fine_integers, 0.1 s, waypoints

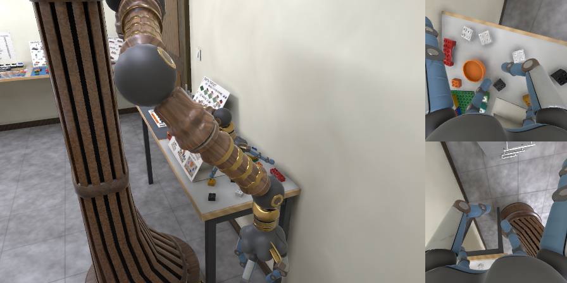R 256 -690 118, 0 0 -100, -59 81 0, 41, tips 0 -31 179, 146 0 157, 0 30 179, -145 0 159. L 484 -143 85, 29 -17 -94, -51 -86 0, 40, tips 0 30 179, 144 0 159, 0 -30 178, -146 0 158. Base. Camera -112 -1227 864, 34 82 -45, 92 -38 0
25643,-69033,11828,9705,-29840,-46,4120,0,-3058,17918,14606,1,15743,-10,3021,17896,-14454,33,15897,48440,-14326,8456,29014,-8003,5103,4048,0,2988,17887,14400,0,15944,16,-3020,17849,-14586,29,15776,0,0,0

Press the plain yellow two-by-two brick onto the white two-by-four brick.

25651,-68977,11851,9786,-29843,-67,4257,0,-3149,17916,14633,1,15714,43,3050,17888,-14521,76,15792,48477,-14443,6976,28959,-8106,5051,4029,0,2965,17877,14656,0,15695,16,-2969,17861,-14531,31,15746,-25,-3,0
